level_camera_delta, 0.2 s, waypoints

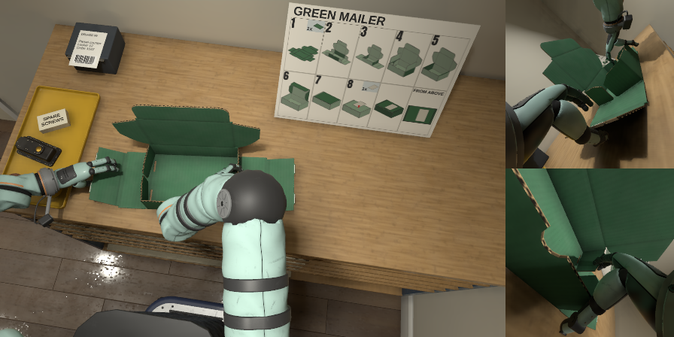R -45 905 269, 50 87 -1, 21 -11 97, 81, tips 14 -19 99, 18 98 99, 3 98 101. L -358 908 317, 46 85 26, -75 53 -41, 50, tips 13 -8 104, 17 -71 105, 3 -71 105. Base. Camera 950, 0 94 35, 100 0 0

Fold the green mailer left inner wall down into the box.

R501505499498501500500t502500500i494497501m508498500 L509480502499503502499t500500500i500500500m500500500
